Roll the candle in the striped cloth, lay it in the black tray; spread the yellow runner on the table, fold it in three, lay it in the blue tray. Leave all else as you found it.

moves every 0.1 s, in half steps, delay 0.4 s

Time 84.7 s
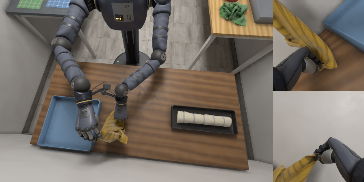C571 R459641249517575436519434427000t514540625i525550626m504550626r488547622l472549610e399640360 L470708279500600499517501599000t514462625i518448626m503447625r488453622l473451610e530671362

R488534515507500503500 L549468514486508504500
R486548519509500504500 L568456521482512505500
R483560522514500503500 L581444527479514504500
R482568528515500502500 L584436527480514506500e606504529
R485576533517500504500 L575430525483514506500e593492526
R489586535518500505500 L563424521486512504500e575482521
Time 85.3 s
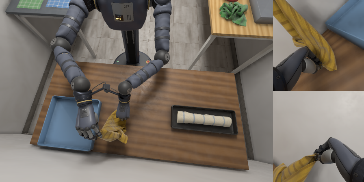C571 R457647251516577439520437425000t514540625i525550626m504550626r488547622l472549610e395643361 L477703281498600492521509597000t514462625i518449626m503447625r488453622l473451610e544675364

R493592538520500506500 L551422520492512503500
R497598540520500506500 L545416519496510500500
R499598539520500506500 L542414518497510502500
R499596539522498505500e495534510 L540414517497510502500
R499586536519498504500 L537420517497508502500
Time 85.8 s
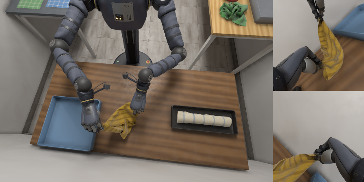C571 R454668260513586451522449417000t514540625i525550626m504550626r488547622l472549610e389650365 L497684287492597476532526591000t514462625i518449626m503447625r488453622l473451610e567672371

R497576533515500505500t503525490m501494497 L533426515497508502500
R496554524511500502500t502514494i496493497m500501498r499507501l499506501 L522436512497506502500
R496532517507500500500t501494499i497509501m500511500r499516501l498516501 L514444510497502502500
R494512513t501480500i498522501m500521500r499527502l500522500 L505450508496500500500
R492494514502502496500t501477500i498522499m500517500r501518500l501520499 L502448506496500500500
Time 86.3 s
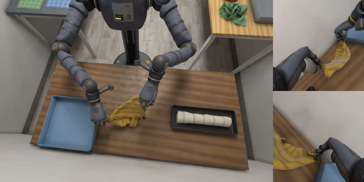C571 R453693271509594468524466409000t514540625i525550626m504551626r488547622l472549610e387658368 L508662292488596473539530587000t514462625i518449626m503447625r488453622l473451610e576664371

R489470524504504488500i498515499m500513500r501508498l502511499 L499436506497500502500
R487450535506506480500t500494500r501504498l501506499 L498422504495500503500
R481430545506508472500t500499500 L497408507492500503500
R479418553507510467500r500503500 L497400507490500504500e491448482
R479414556509510466500 L497396507490500504500e488440481
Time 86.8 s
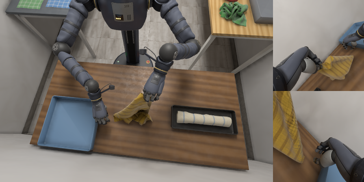C571 R452698276510596473523471407034t515522625i522571626m504570625r487572623l472573610e383659370 L510647294486594470540533585000t514462625i518449626m503447625r488453622l473451610e576657369

R482414557511510465500 L499396506490500504500
R483414556511510465500 L498400504492500505500
R484416553511510465500 L497404502493500504500
R487420551509510466500 L498412504494500502500
R492422550508510464500 L498422504494500502500
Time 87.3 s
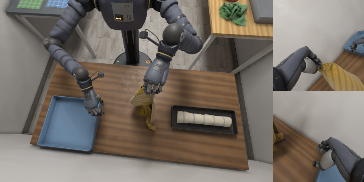C571 R448678289534591477507473404040t515519624i521574626m504575625r488575621l472577609e369655378 L510621295483591463539541583000t514462625i518449626m503447625r488453622l473451610e573643364

R496426550510510463500 L498434501497500502500
R500428548511510465500 L498440501
R501428547511510465500 L498442501498500501500
R501428547509510466500 L497442499
R501434542508508469500 L498446501
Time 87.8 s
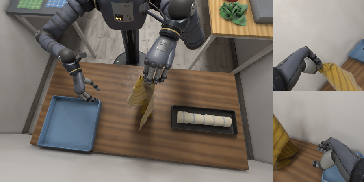C571 R445655303560577479489482402040t515519624i521574626m504575625r488575621l472577609e359652387 L509597296480589458538546580000t514462625i518449626m503447625r488453622l473451610e567629361

R502442537508508471500 L497454502496500500500
R501458528506506480500 L498466501
R502474518504502488500 L500478500
R503488508501500494500
hold
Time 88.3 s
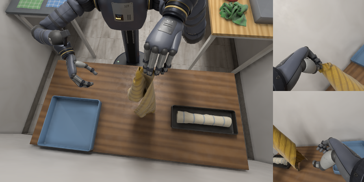C571 R446636315580556478476496403040t515519624i521574626m504575625r488575621l472577609e355649391 L508582296480588457538547579000t514462625i518449626m503447625r488453622l473451610e562617360

R500500500
hold
hold
hold
R500498500
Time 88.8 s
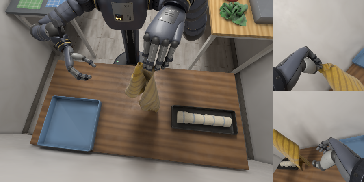C571 R447631319583550477474500403040t515519624i521574626m504575625r488575621l472577609e355649392 L508578296479587456538549579000t514462625i518449626m503447625r488453622l473451610e561615361

hold
hold
L500498500
hold
hold
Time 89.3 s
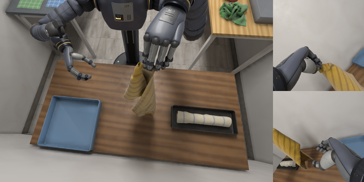C571 R446631319583550478474500403040t515519624i521574626m504575625r488575621l472577609e355648392 L508578296479587456538549579000t514462625i518449626m503447625r488453622l473451610e561615361

hold
hold
hold
hold
hold
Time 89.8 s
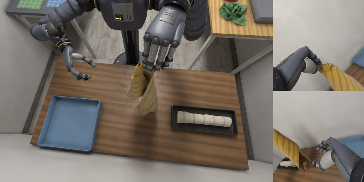C571 R446630319583550478474500403040t515519624i521574626m504575625r488575621l472577609e355648392 L508578296479587456538549579000t514462625i518449626m503447625r488453622l473451610e561615361

hold
hold
hold
hold
hold
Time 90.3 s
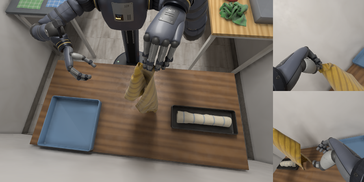C571 R447630319583550478474500403040t515519624i521574626m504575625r488575621l472577609e355649392 L508578296479587456538549579000t514462625i518449626m503447625r488453622l473451610e561615361

hold
hold
hold
hold
hold
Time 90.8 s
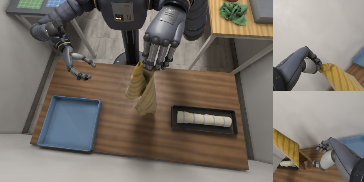C571 R447630319583550478474500403040t515519624i521574626m504575625r488575621l472577609e355649392 L508578296479587456538549579000t514462625i518449626m503447625r488453622l473451610e561615361

hold
hold
hold
hold
hold
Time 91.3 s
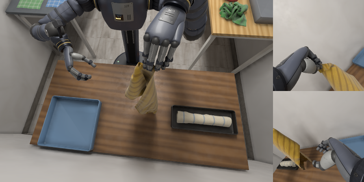C571 R447630319583550478474500403040t515519624i521574626m504575625r488575621l472577609e355649392 L508578296479587456538549579000t514462625i518449626m503447625r488453622l473451610e561615361

hold
hold
hold
hold
hold
